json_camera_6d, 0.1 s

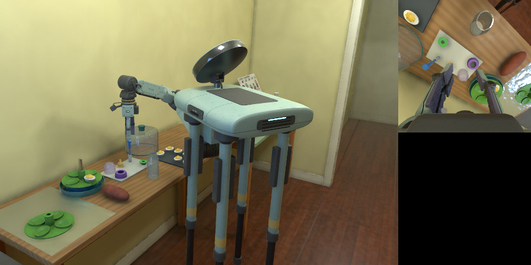R -338 3 1604, -4 95 32, 10 33 -94, 49. Base. Camera 755, 3 -94 -33
{"arm": {"position": [-0.338, 0.003, 1.604], "rotation": [0.994, 0.003, 0.105, 0.098, 0.325, -0.941], "gripper": 0.049}, "base": [0.000, 0.000, 0.000]}

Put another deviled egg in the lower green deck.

{"arm": {"position": [-0.302, -0.012, 1.644], "rotation": [0.976, -0.047, 0.215, 0.218, 0.323, -0.921], "gripper": 0.049}, "base": [0.000, 0.000, 0.000]}
